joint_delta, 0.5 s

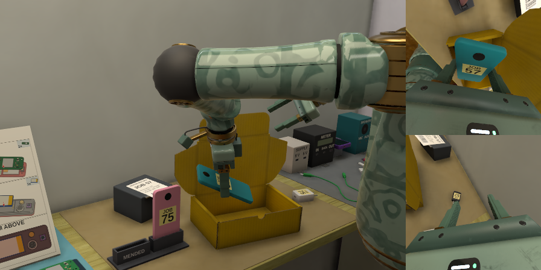R joints 47 58 -58 108 60 -43 -11, 554 -231 228, 71 41 -58, 71 -41 57, 64. L joints 89 34 -109 99 101 -65 132, 457 110 147, 8 -22 -97, 73 -66 21, 71. Torso joints 456. Base. Camera -198 879 577, 66 -69 -30, -72 -69 4

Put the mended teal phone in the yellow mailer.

R566479481438687350607500 L390405545324645541468487 B500500500
